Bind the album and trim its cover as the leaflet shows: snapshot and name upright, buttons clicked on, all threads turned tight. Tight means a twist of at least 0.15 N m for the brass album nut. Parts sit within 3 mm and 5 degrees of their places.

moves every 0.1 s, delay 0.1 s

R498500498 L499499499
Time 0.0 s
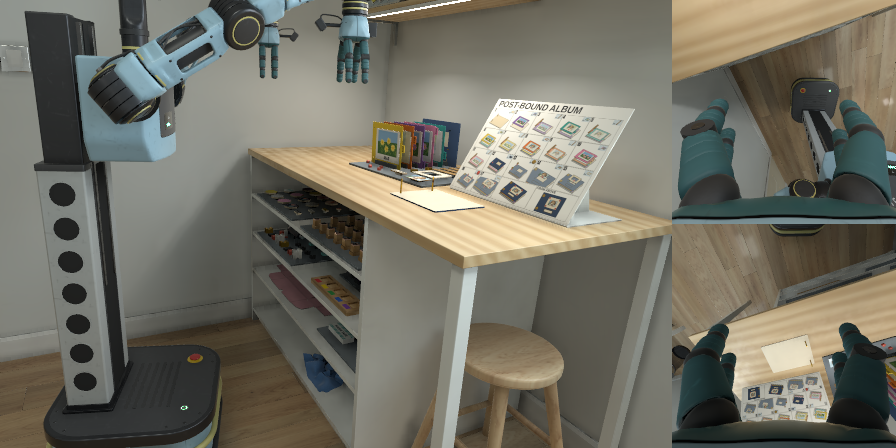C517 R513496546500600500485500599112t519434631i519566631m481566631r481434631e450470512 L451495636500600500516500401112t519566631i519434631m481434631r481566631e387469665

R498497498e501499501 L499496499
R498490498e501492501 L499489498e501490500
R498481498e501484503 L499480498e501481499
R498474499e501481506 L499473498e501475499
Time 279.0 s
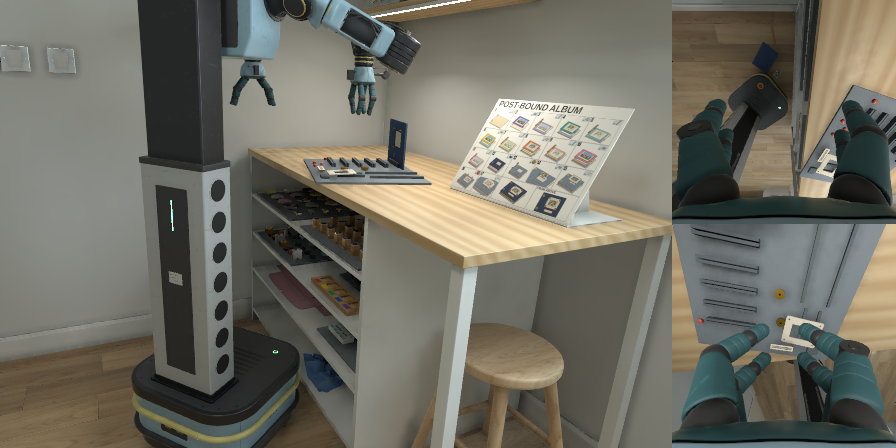C517 R525520646500600500532500405030t519477631i519523631m481523631r481477631e542478572 L429518682500600502592500538112t518568630i519432630m481432630r481568630e354452688

L486493509501509501500
hold
L497499501500502500500
hold
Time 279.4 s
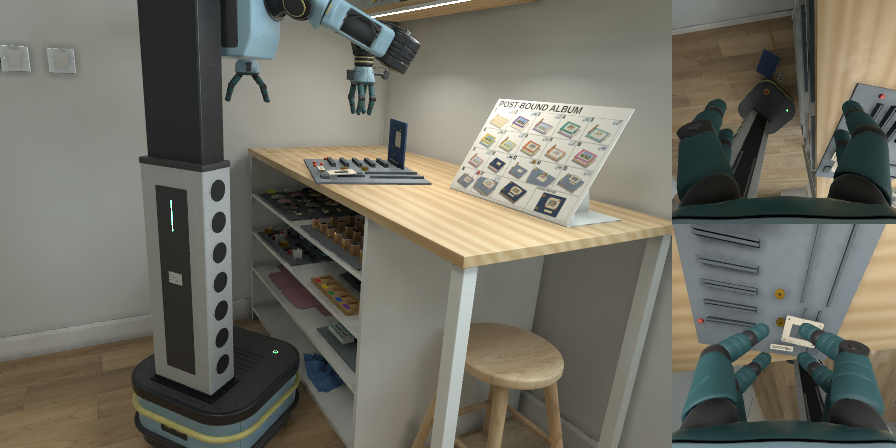C517 R525520646500600500532500405030t519477631i519523631m481523631r481477631e542478572 L426516685499600502595500531112t518568630i519432630m481432630r481568630e351451687

hold
hold
B499500500
B491500500
B477500500
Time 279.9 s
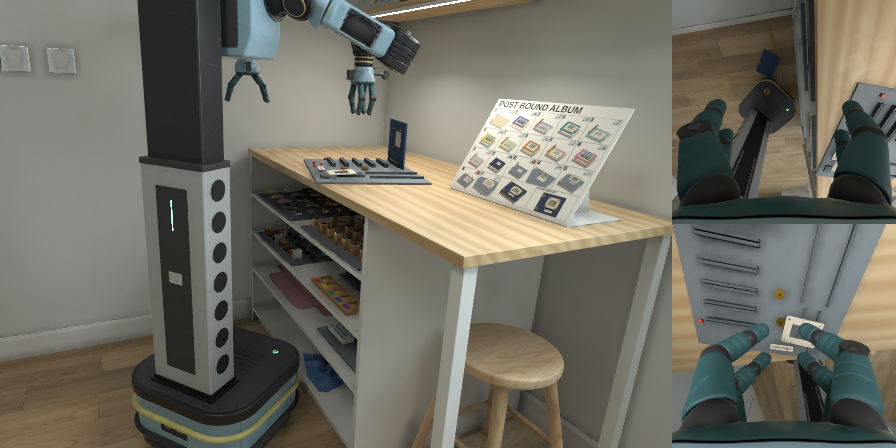C517 R525520646500600500532500405030t519477631i519523631m481523631r481477631e542478572 L426517685499600502595500530112t518568630i519432630m481432630r481568630e350452687

L498498496501500500500 B462500500
B452500500
B448500500
B451500500
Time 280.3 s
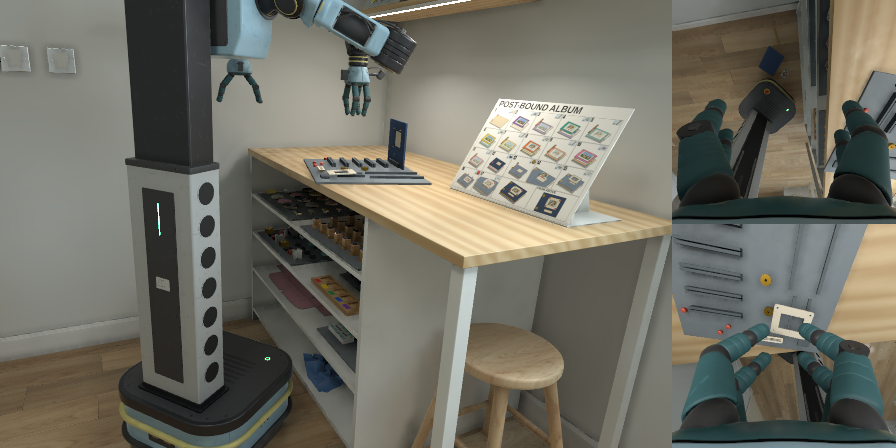C517 R518520633500600500532500405030t519477631i519523631m481523631r481477631e536478558 L420517672499600502595500530112t518568630i519432630m481432630r481568630e343451673

R501502503500500500500 B460500500
B474500500
B489501501
B494507504
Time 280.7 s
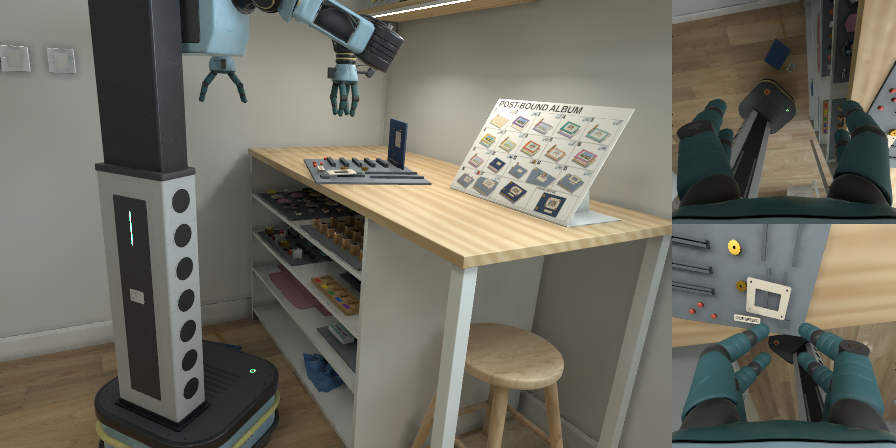C517 R510520615500600500532500405030t519477631i519523631m481523631r481477631e528479543 L411516655499600503595500531112t518568630i519432630m481432630r481568630e336452658

B488517509
B478528515
R491494495 B470537520
B465544522
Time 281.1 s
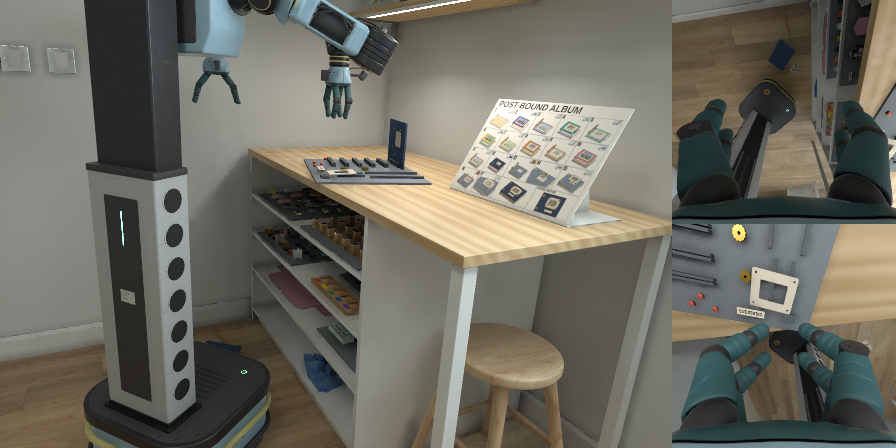C517 R502522619499600500535500406030t519477631i519523631m481523631r481477631e519479544 L402517655498600502594501533112t518568630i519432630m481432630r481568630e324451654

B462546524
B463545524
B467540522
B473533517
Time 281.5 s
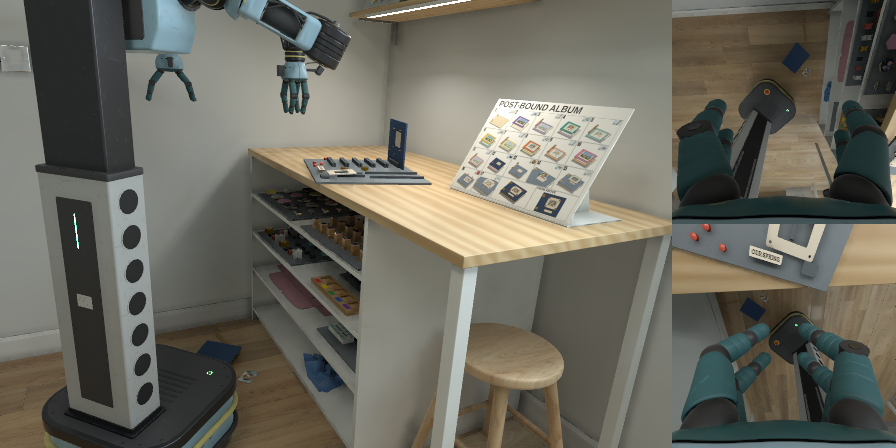C517 R466520618500600500542500409030t519477631i519523631m481523631r481477631e490478547 L364516646499600502591500540112t518568630i519432630m481432630r481568630e286451639

B481524513
B490514507
hold
hold
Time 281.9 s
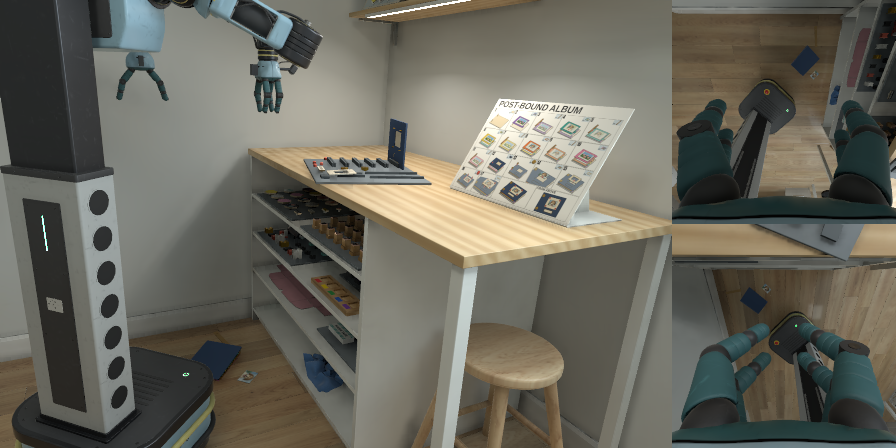C517 R453520617501600500545500411030t519477631i519523631m481523631r481477631e481478547 L350516642500600502590500543112t518568630i519432630m481432630r481568630e276452634

hold
hold
hold
hold
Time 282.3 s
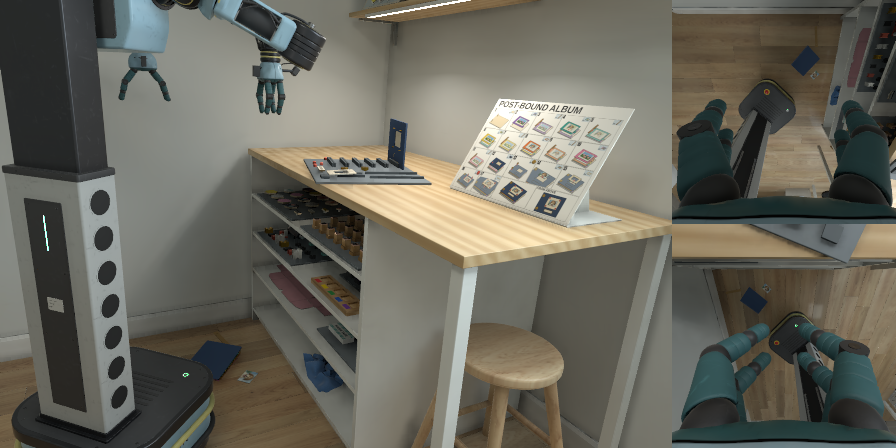C517 R454520618500600500545500411030t519477631i519523631m481523631r481477631e481478547 L351517643499600502590500543112t518568630i519432630m481432630r481568630e276451634

hold
hold
hold
R492498496500495500500t500487500i500512500m500512500r500488500 L504499501500504500500t500512492i500488492m500488492r500512492
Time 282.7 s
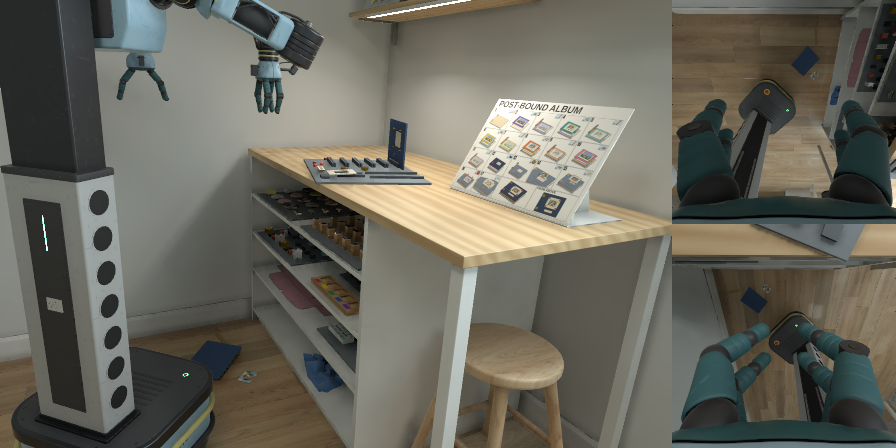C517 R454520618500600500545500411030t519477631i519523631m481523631r481477631e481478547 L351516643499600502590500543112t518568630i519432630m481432630r481568630e276451634

R482496492500490500500t500475500i500524500m500524500r500476500 L508498504500508500500t500525484i500474484m500475484r500525484
R471494486500484500500t500467500i500534500m500534500r500466500 L513496507500514500500t500523484i500476484m500476484r500524484
R464493481500479500500t500469500i500533500m500533500r500467500e501498502 L518495510500518500500t500514490
R460491472500476500500i500523499e504493499 L521495512499521500500
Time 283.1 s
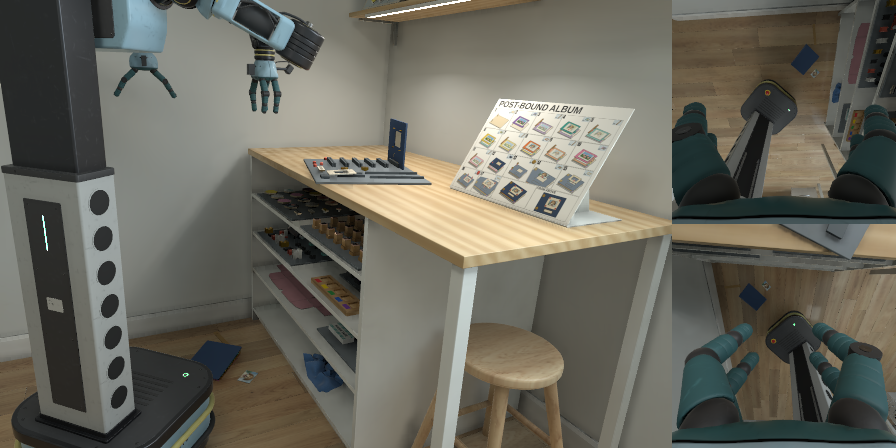C517 R448519615500600500555500416084t519448632i519549632m481549632r481451632e481479548 L354516644499600502594500534112t518591615i519409616m481410616r481590616e280451636

R459490465500476500500r500488499e504492497 L522495511499523499500
R464491464500479501500 L521494509499524499500
R471492469499483501500 L520493507500524499500
R482495479 L518492505500523499500
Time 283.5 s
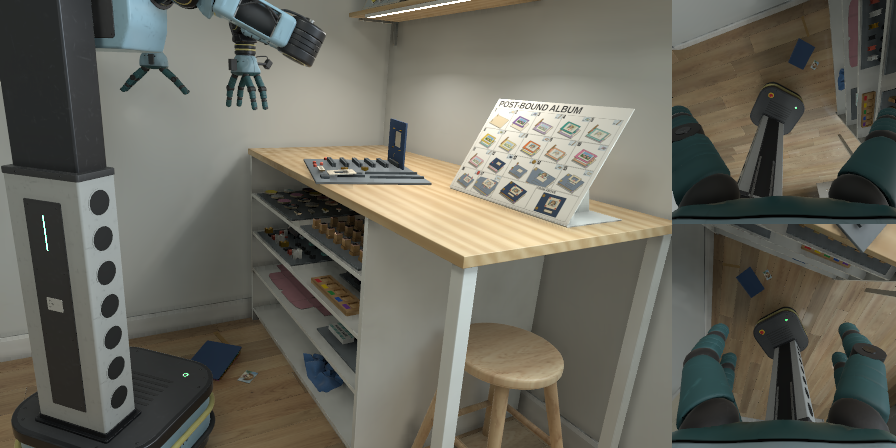C517 R436516606501600501574500433112t519434631i519566631m481566631r481434631e482476546 L361514648499600500600501509112t518595613i519406613m481407614r481594613e286451639

L517492503500523499500
R496499495 L515492502500522500500
L514493500500520500500
L511494499500518500500
